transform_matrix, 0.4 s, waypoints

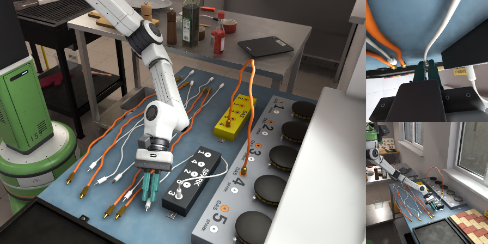R 807 -268 30, 27 -73 -63, 94 34 0, 11. Base. Camera 1152 -726 721, -37 70 -61, 88 48 1
matrix: -0.213 0.940 0.268 0.807 0.588 0.342 -0.733 -0.268 -0.780 0.001 -0.626 0.030; gripper: 0.011
base: 0.000 0.000 0.000

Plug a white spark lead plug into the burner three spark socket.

matrix: -0.040 0.999 0.030 0.812 0.805 0.050 -0.591 -0.244 -0.592 0.000 -0.806 0.123; gripper: 0.000
